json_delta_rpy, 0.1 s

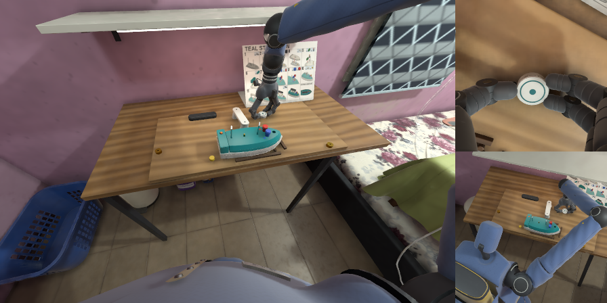R 792 -144 24, 0 0 -100, 58 -81 0, 33, tips 0 -28 157, 15 27 159, -15 27 159. Base. Head 3 48. Camera 135 -1 479, 67 3 -75, 5 -100 0

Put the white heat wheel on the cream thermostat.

{"arm": {"position": {"x": -0.3, "y": 0.0, "z": 5.6}, "grip": 0.12, "thumb": {"thumb_x": 0.0, "thumb_y": -1.4, "thumb_z": 0.9}, "index": {"index_x": 0.0, "index_y": 1.2, "index_z": 0.7}}}
